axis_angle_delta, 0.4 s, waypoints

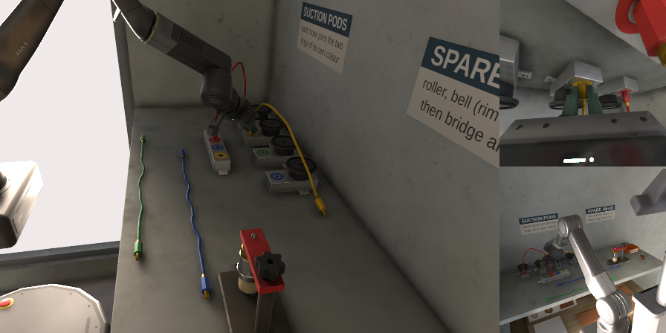R 769 156 50, 56 43 -71, -60 80 0, 14. Base. Camera 497 -794 483, 24 83 -50, 97 -25 6

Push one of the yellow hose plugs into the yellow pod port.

position: -0.1 0.0 0.3; rotation: 0.67 -0.69 0.27 0.2; gripper: 3.1
base: 0.0 0.0 0.0
